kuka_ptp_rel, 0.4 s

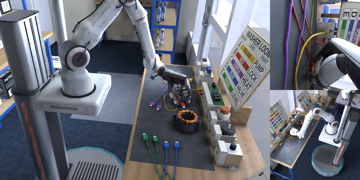R joints -40 41 119 100 -68 -68, 587 138 869, 25 -76 -60, 96 27 5, 22, tips 20 37 176, 21 98 178, 9 61 105, -14 57 94, -30 56 84. Torso joints 574. Base. Camera 433 -894 1555, -9 85 -52, 99 12 3

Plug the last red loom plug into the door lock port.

PTP_REL {A1 0.08, A2 -0.04, A3 0.04, A4 -0.09, A5 0.03, A6 0.00}
GRIP(16.9)
SET_thumb({thumb_x 0.8, thumb_y 3.1, thumb_z 0.6})
SET_index({index_x 0.2, index_y -5.9, index_z 0.0})
